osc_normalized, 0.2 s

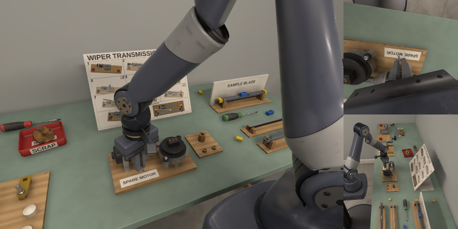R 355 268 921, 0 0 -100, -40 92 0, 8. Base. Camera -22 348 1359, 75 -35 -56, -40 -92 4

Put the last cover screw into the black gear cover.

[0.036, -0.081, 0.216, 0.001, -0.001, 0.454, 0.86, 0.000, 0.000, 0.000]
